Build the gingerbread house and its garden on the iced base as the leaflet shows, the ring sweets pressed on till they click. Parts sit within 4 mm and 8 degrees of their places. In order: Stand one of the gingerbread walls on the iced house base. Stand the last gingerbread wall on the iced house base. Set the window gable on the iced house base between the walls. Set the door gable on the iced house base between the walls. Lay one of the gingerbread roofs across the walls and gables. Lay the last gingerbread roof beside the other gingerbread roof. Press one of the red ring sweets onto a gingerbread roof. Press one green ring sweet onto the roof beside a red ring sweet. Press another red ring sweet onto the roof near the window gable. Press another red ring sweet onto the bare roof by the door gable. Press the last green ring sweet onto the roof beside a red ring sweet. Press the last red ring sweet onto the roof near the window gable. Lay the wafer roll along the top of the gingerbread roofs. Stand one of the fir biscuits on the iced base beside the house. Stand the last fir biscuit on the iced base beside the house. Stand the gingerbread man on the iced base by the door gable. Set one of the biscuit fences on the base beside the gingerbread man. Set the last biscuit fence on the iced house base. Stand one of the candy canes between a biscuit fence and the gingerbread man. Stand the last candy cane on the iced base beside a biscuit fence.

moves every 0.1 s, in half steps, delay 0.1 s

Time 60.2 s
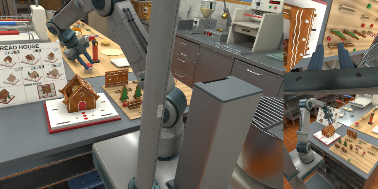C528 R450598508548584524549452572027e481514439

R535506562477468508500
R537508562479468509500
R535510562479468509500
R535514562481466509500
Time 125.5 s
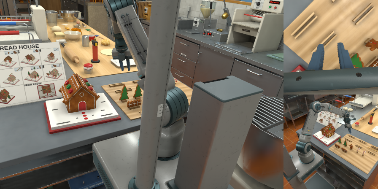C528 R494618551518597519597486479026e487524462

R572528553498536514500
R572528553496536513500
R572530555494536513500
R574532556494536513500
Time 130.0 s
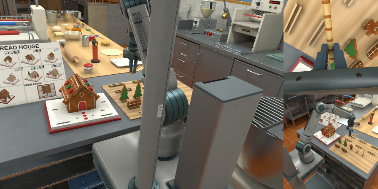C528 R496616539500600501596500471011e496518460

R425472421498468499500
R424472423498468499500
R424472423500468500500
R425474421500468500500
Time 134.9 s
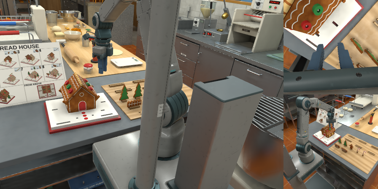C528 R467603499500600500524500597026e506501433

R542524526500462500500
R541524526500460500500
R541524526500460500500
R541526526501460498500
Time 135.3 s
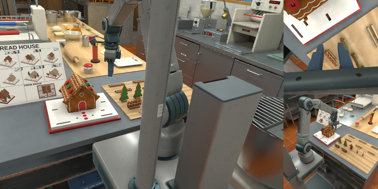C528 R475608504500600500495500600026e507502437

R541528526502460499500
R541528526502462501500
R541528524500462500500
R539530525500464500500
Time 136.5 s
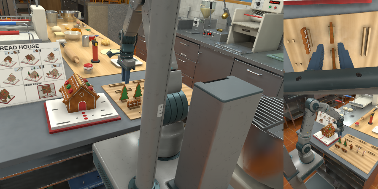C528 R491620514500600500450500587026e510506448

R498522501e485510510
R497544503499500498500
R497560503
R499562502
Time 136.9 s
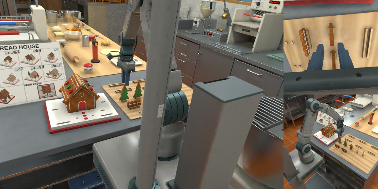C528 R490626514501600499451501587026e506509452

R502552499
R501536498
R498518499
hold
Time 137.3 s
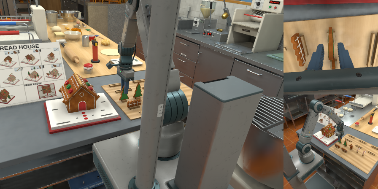C528 R491636514501600499451502587026e504513457

hold
R500498500500500500474
hold
hold
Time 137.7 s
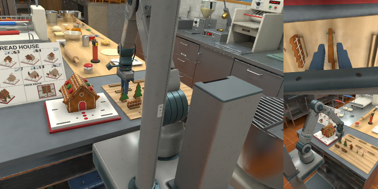C528 R490636514501600499451501587008e504513457

hold
R500498500
R500482500
R496464499
R476460489
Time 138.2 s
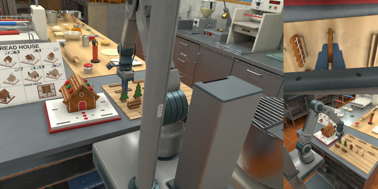C528 R490634514501600499451502587008e505511455

R450466480500504500500
R423476472500506500500
R408484466501506502500
R408494466501506502500
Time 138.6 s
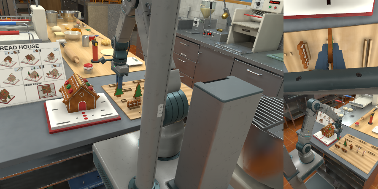C528 R478627510501600499453501588008e501509449

R417502469499506502500
R445512481
R474516491
R492510498
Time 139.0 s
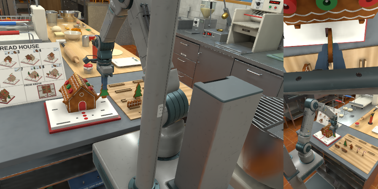C528 R464628505500600499456501590008e496511448

R498504499
hold
R500500500
R501500498
R502502494
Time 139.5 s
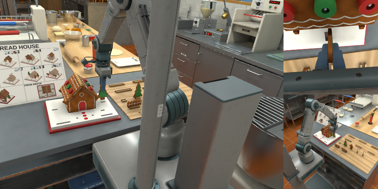C528 R463629505500600499456500590008e495511448

R502502492
R505504491
R505504489
R503506490
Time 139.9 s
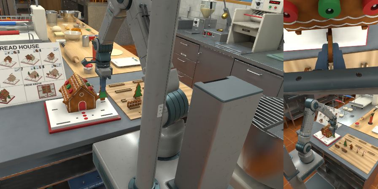C528 R464630503500600499456500590008e496511447

R501508496
R501510498
R500512500
R500512500
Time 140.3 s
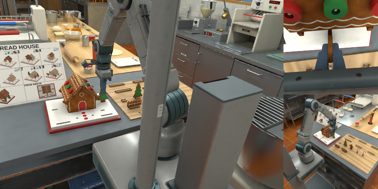C528 R464632502500600499456500590008e495511448

R500512500
R500512500
R500510500e490504499
R500508500
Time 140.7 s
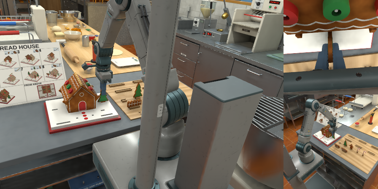C528 R464634502500600499456500590008e494512449

hold
hold
R500500500500500500500
hold
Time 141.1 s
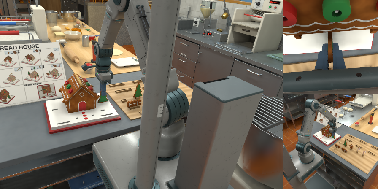C528 R464635502500600500456500590008e493512449

hold
hold
R500500500500500500513
hold
hold
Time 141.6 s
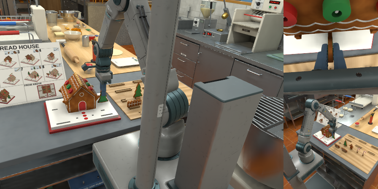C528 R464635502500600500456500590021e493512449

R500484500
R500464500
R508438502
R517424507
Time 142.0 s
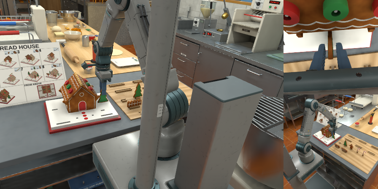C528 R464630502500600500456500590021e496509445

R542430522
R570450538500498500500
R590472548500496500500
R596488550500496500506
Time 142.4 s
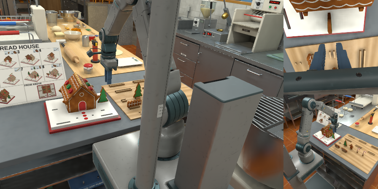C528 R475617508500600500455500589021e505505443

R596498550500496500500
R596504550500496500500
R594508549500496500500
R591512546e518512532
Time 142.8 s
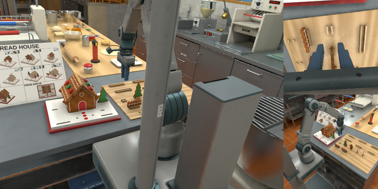C528 R495617518500600500452500588027e511506449

R573514537500498500500
R549514526
R525510513
R509506505
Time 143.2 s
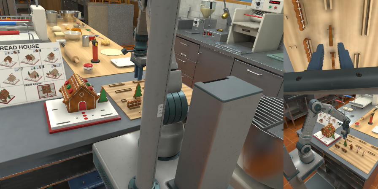C528 R509619525499600499451500587027e514509454

hold
R500500500
hold
R500516500501500498500
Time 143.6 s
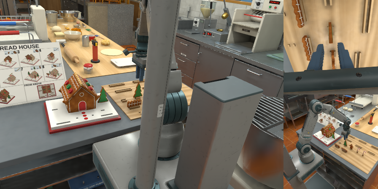C528 R509620525500600500451500587027e514509454

R498538499499498498500
R496556499
R498564499
R501556498
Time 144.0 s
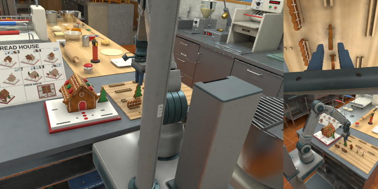C528 R509630525501600499450501587027e512512460

R500540500
R500522500
hold
hold
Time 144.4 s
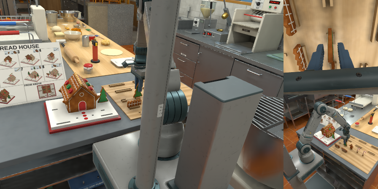C528 R509636525501600499450501587027e511515463

R500500500500500500474
hold
hold
hold
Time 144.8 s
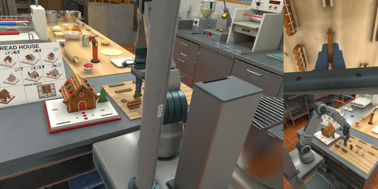C528 R509636525501600499450501587008e511515463

hold
R501482498
R499458498
R489430489
R473412476
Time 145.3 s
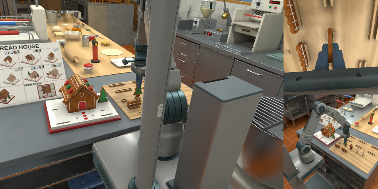C528 R508628524501600499450501587008e512511458

R456410465
R441418459500502500500
R429428457
R421436455
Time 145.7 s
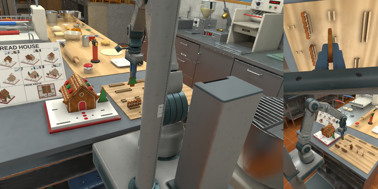C528 R496610516501600500451501587008e512504444

R417444456
R413448455500502500500
R409454456
R407460455
